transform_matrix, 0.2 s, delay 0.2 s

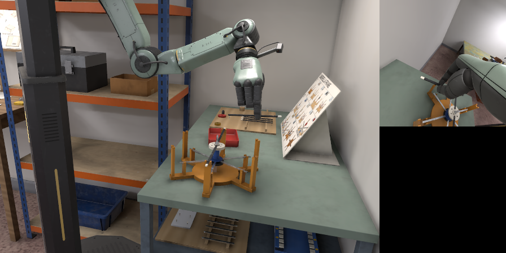R 396 -484 221, 9 -18 -98, -71 -70 6, 0, tips 20 46 148, 22 67 150, 8 54 76, -14 51 67. Base. Camera -207 -1142 470, 47 82 -32, 87 -49 3
matrix: 0.701 -0.707 0.094 0.396 -0.686 -0.705 -0.183 -0.484 0.196 0.064 -0.979 0.221; gripper: 0.000; thumb: 0.020 0.046 0.148; index: 0.022 0.067 0.150; middle: 0.008 0.054 0.076; ring: -0.014 0.051 0.067
base: 0.000 0.000 0.000

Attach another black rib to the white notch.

matrix: 0.371 -0.929 -0.001 0.364 -0.913 -0.365 -0.182 -0.488 0.169 0.068 -0.983 0.198; thumb: 0.022 0.058 0.144; index: 0.024 0.056 0.146
